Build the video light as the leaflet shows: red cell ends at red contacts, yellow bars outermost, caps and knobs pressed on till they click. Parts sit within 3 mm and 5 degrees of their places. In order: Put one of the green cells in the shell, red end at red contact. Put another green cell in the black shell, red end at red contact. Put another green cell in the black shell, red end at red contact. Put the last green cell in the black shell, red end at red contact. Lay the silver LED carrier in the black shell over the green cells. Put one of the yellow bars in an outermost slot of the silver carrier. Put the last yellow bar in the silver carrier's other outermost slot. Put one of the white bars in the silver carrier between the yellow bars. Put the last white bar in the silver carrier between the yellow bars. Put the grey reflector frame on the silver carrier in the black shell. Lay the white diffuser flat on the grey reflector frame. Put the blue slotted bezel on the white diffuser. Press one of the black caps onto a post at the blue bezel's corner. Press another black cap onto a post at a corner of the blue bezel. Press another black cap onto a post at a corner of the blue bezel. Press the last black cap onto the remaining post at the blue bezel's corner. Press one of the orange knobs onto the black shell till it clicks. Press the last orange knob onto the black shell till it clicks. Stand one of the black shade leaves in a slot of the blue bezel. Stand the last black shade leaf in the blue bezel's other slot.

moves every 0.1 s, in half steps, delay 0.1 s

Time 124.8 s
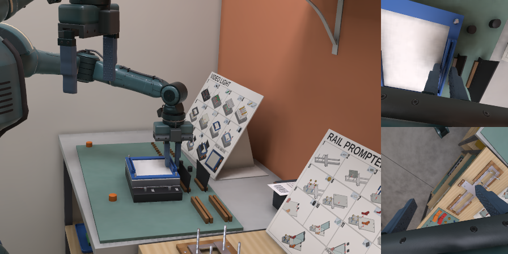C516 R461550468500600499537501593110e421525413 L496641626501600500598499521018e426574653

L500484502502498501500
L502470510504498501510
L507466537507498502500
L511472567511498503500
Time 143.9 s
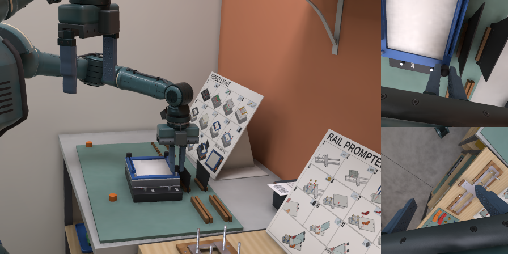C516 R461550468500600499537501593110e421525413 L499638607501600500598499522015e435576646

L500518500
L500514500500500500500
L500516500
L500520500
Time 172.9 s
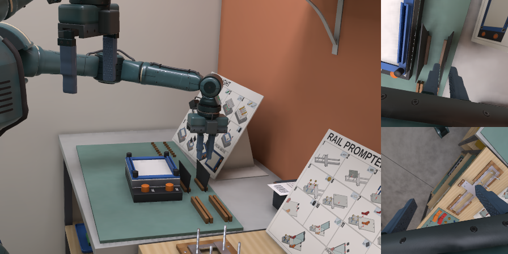C516 R461550468500600499537501593110e421525413 L519636624495600499596505527018e447573633

L500540500
L500534500
L500528500
hold
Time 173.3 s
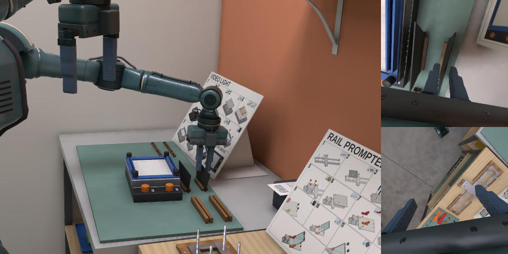C516 R461550468500600499537501593110e421525413 L519643624495600499596505527018e448576631

L500506500
hold
L500500500500500500481
hold
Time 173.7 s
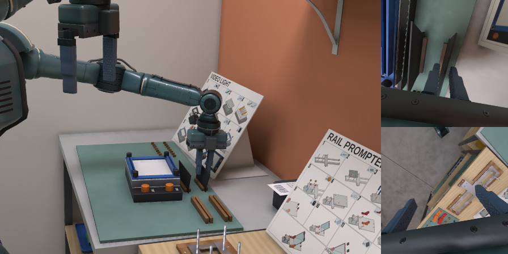C516 R461550468500600499537501593110e421525413 L519645624495600499596505527018e448577631

hold
hold
hold
hold
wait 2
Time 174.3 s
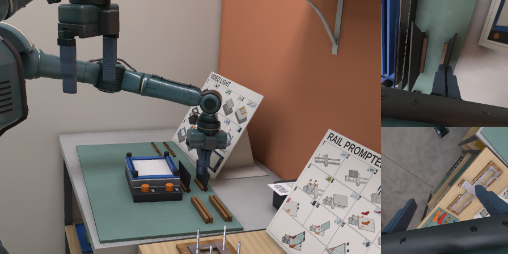C516 R461550468500600499537501593110e421525413 L518645624494600499596506527001e448577631

L502482501
L500462500
L492438500
L477426500e477464541
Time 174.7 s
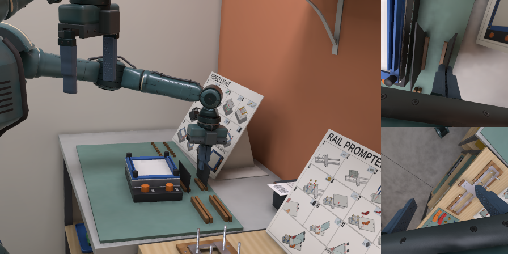C516 R461550468500600499537501593110e421525413 L518638624495600499596505527001e447574633

L454420497501502498500e458460562
L433426494e443464570
L416440494500502498500
L406456495500502500500
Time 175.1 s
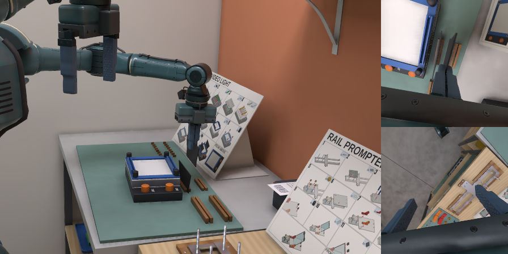C516 R461550468500600499537501593110e421525413 L508624623497600500597503526001e439568643

L399470493500504500500
L397480491500504498500
L395494492
L395506493500502500500
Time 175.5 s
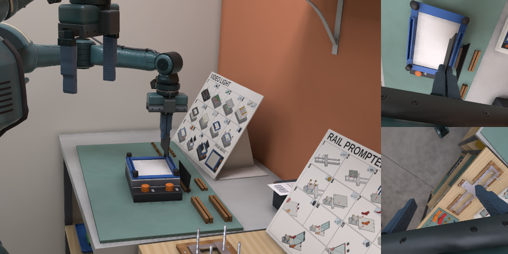C516 R461550468500600499537501593110e421525413 L487618621499600500597501524001e424565656

L403518493500504500500
L418528494500504498500
L443536496
L468534498
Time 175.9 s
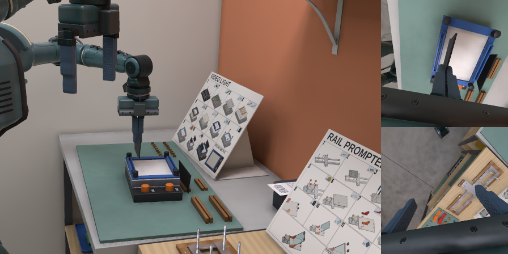C516 R461550468500600499537501593110e421525413 L469623620501600501598499522001e408565663

L489522499
L498508499
hold
hold
L498502500493500498500
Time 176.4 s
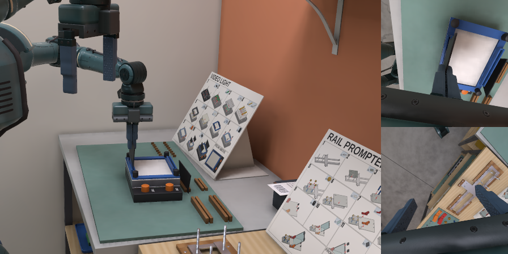C516 R461550468500600499537501593110e421525413 L466626620500600500598500522001e405566664

L499504502487500497500
L499508502
L500512502
L500512502
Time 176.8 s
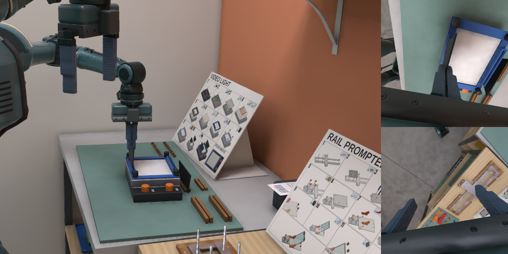C516 R461550468500600499537501593110e421525413 L466627620502600494598500522001e402565665

L499510504
L499508504504500499500
L500508500506500500500
L501510496509500502500
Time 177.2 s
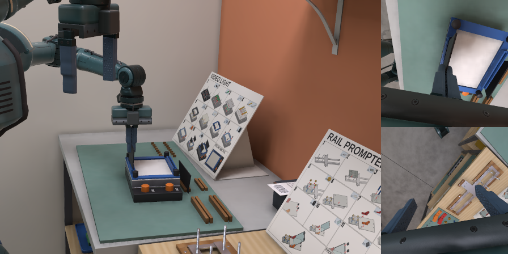C516 R461550468500600499537501593110e421525413 L466629621502600495598499522001e402566664

L501510496509500502500
L501506498506500500500
L500502498
hold
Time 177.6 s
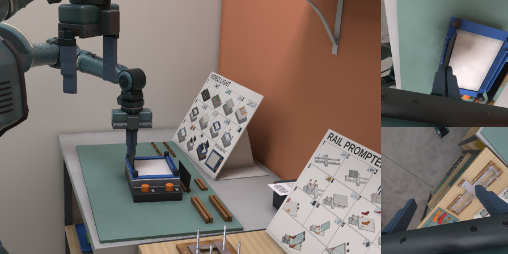C516 R461550468500600499537501593110e421525413 L466631620501600501598499521001e405567664

L500502500
L500502500500500500510
L500502500500500500506
hold
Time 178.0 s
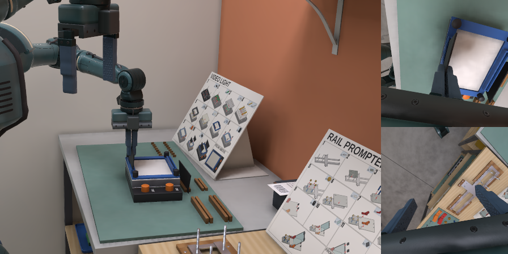C516 R461550468500600499537501593110e421525413 L466631620501600501598499522011e405567664

hold
L500498500500500500508
Le504492499
hold
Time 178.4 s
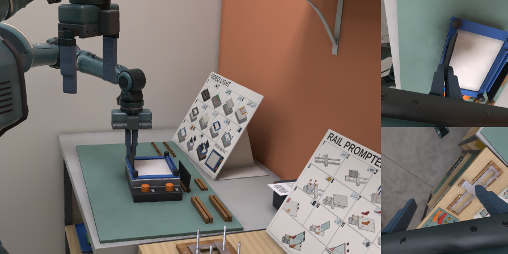C516 R461550468500600499537501593110e421525413 L466631620501600501598499522006e405567664

hold
L500498500
L500484500
L502468501
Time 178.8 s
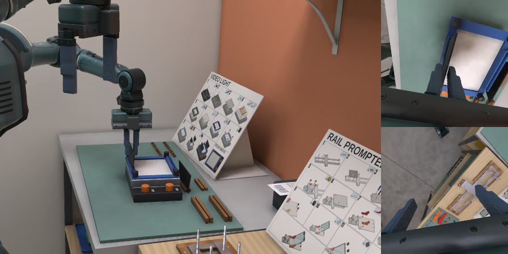C516 R461550468500600499537501593110e421525413 L466631620501600501598499522012e405566664

L515462502504500501500
L533466502509498504506
L566480500514496505500
L595496501517496504500
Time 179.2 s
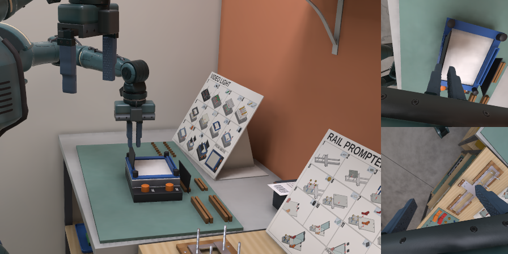C516 R461550468500600499537501593110e421525413 L469624620500600504598499522013e409565663

L610512501517496504500
L610520501517496502500
L601528501517496502500e587506437
L591532502517498502500
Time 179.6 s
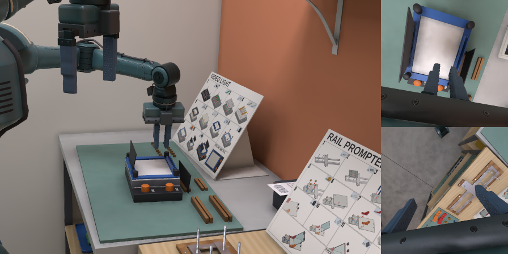C516 R461550468500600499537501593110e421525413 L490625621497599515597500525018e429567653

L566532502515498500500
L540530502510498499500
L519520501
hold
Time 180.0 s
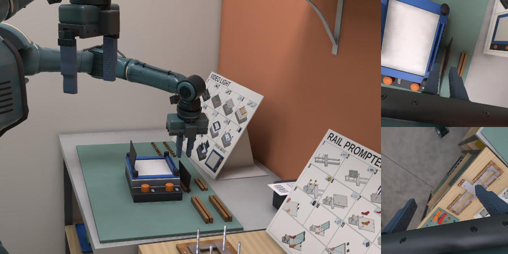C516 R461550468500600499537501593110e421525413 L504631621494597525596499527018e441569642

hold
hold
L499520502
L499540502
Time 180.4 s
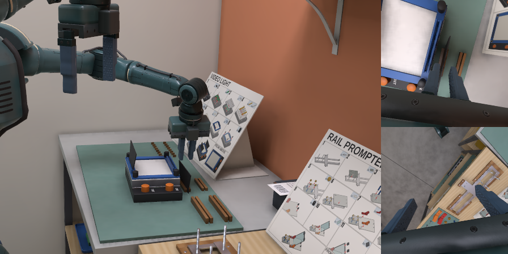C516 R461550468500600499537501593110e421525413 L505632621495597525596498527018e442570641

L499548502500500502500
L500542502
L500536500
L500530498
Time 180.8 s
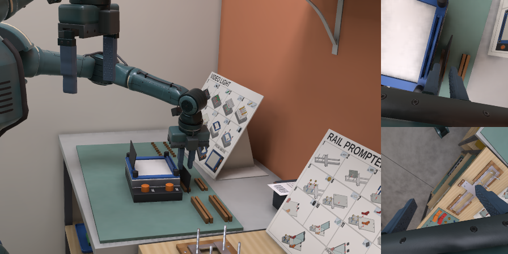C516 R461550468500600499537501593110e421525413 L505641621494596526596499527018e442573640

L500518500
hold
hold
L500500500500500500482
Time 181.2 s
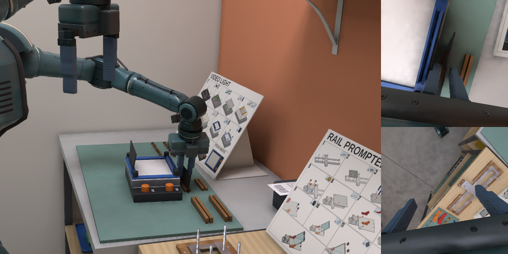C516 R461550468500600499537501593110e421525413 L505645621494596526596499527018e442575639

hold
hold
hold
hold
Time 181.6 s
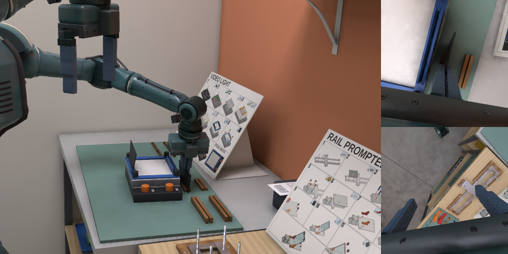C516 R461550468500600499537501593110e421525413 L505645621494596526596499527002e442575639

hold
L500480500
L500456500
L495428503
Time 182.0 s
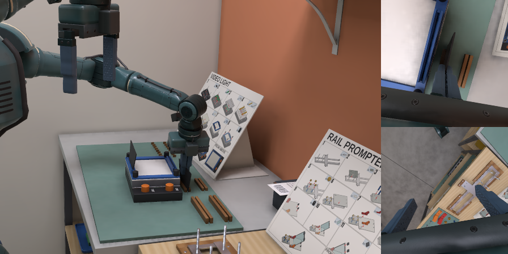C516 R461550468500600499537501593110e421525413 L505643621494596526596499527001e442575639

L486412510500502500500e487458524
L468414520500506500500e471456538
L454434530500508502500
L457476527500506502500
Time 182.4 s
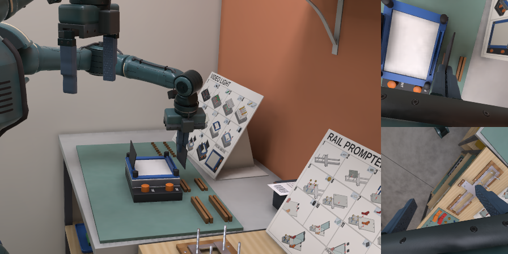C516 R461550468500600499537501593110e421525413 L500626624495596526597498524001e439567644

L471510518499504502500
L485520508
hold
hold
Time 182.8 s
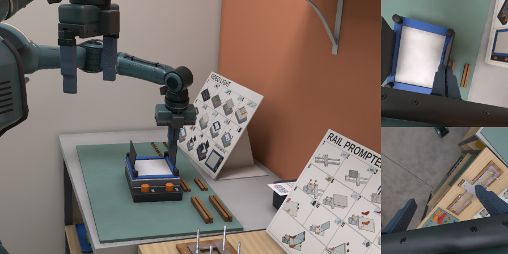C516 R461550468500600499537501593110e421525413 L495626627495597525598500522001e433566650

hold
L502500500508502500500
L500500498517502502500
L500506498
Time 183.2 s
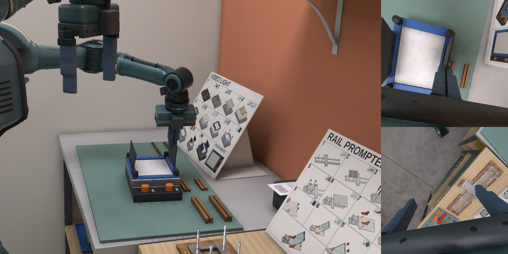C516 R461550468500600499537501593110e421525413 L495626627494595531598499521001e434566649

L500512498
L500512498
L501508496
L501508498498500499500
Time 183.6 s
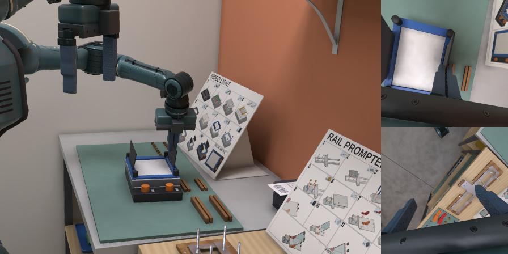C516 R461550468500600499537501593110e421525413 L495628627494594533598499521001e435567648

L500510500496500499500
L499512504491500498500
L499512504489500499500
L499508504493500498500
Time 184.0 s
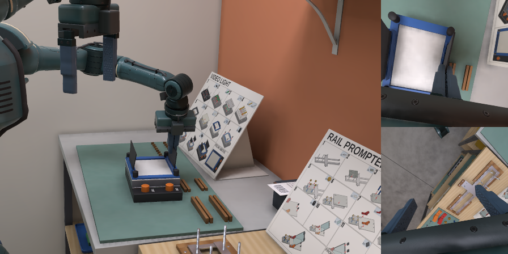C516 R461550468500600499537501593110e421525413 L495630627495596529598499521001e434568649

hold
L500500500
hold
L500500500500500500510
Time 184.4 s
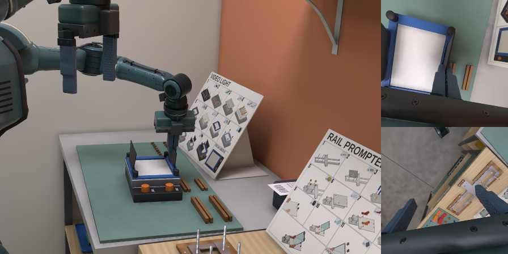C516 R461550468500600499537501593110e421525413 L495631627496596527598498521001e432568650

L500500500500500500506
hold
hold
L500500500500500500508
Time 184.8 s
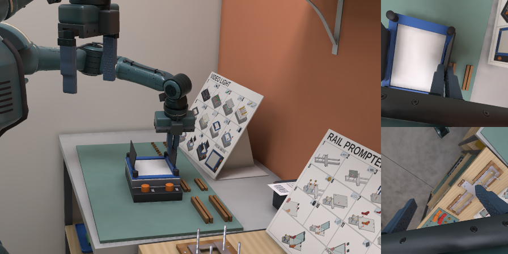C516 R461550468500600499537501593110e421525413 L495631627496596527598498521005e432568650

hold
hold
hold
L500496500
L500482500
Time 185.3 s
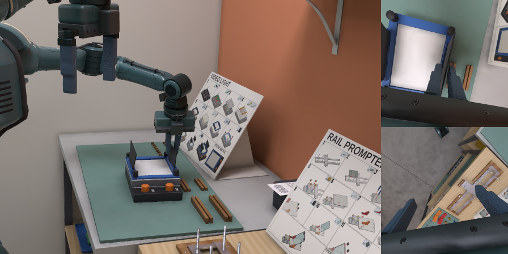C516 R461550468500600499537501593110e421525413 L495631627496596527598499521013e432568650

L500464500
L500456500
L500460500
L500466500
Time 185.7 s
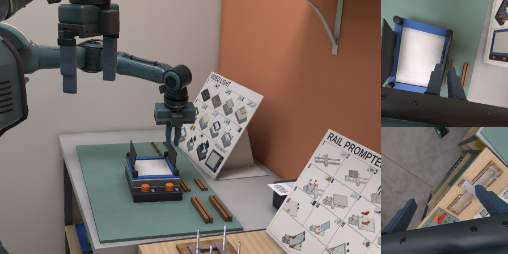C516 R461550468500600499537501593110e421525413 L495624627496596527598498521013e432566650

L500472500
L500484500
hold
hold
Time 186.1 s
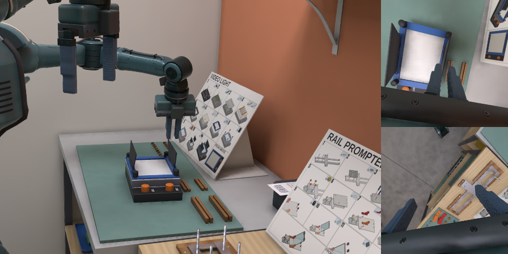C516 R461550468500600499537501593110e421525413 L495619627496596527598498521013e432564650

L480486495494500500511
L456472488487500497500
L426472484481500497500e437486543
L406486478476500496500
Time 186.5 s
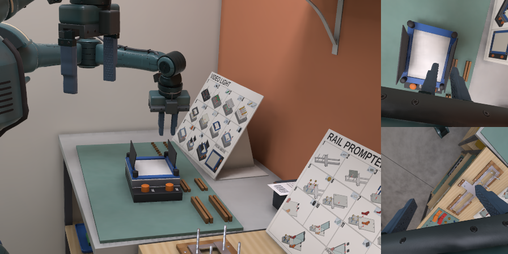C516 R461550468500600499537501593110e421525413 L487615625498598519598498521024e425563656

L400500478476500496500
L406510478479500497500
L432520482483500498500
L458524488485500500500
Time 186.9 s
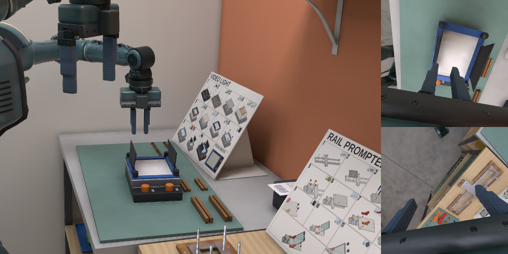C516 R461550468500600499537501593110e421525413 L468616621501600504598498521024e407563663

L480518495
hold
hold
hold
L502520500
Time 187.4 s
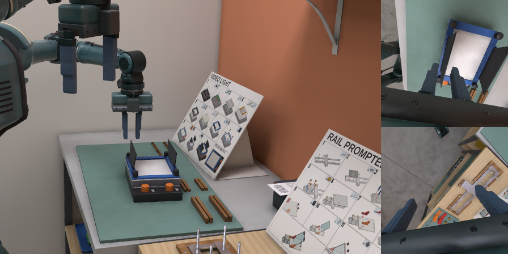C516 R461550468500600499537501593110e421525413 L466619620501600501598499521024e404563664

L502540500
L500546500
L500540500
L500534500
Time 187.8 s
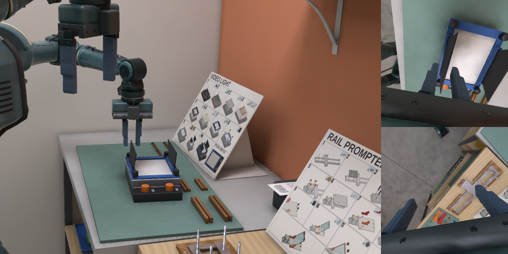C516 R461550468500600499537501593110e421525413 L466625620501600501598499521024e405565664

L500528500
L500518500
hold
hold
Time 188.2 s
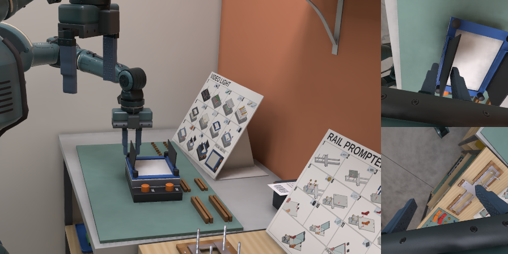C516 R461550468500600499537501593110e421525413 L466631620501600501598499521024e405566664

L500498500500498500476
hold
hold
hold
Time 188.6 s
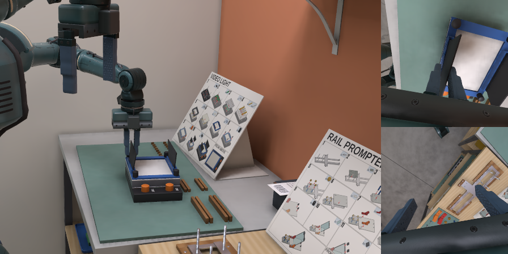C516 R461550468500600499537501593110e421525413 L466631620501600501598499522009e405566664

hold
hold
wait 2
L500500500500500500510
L500500500500500500506
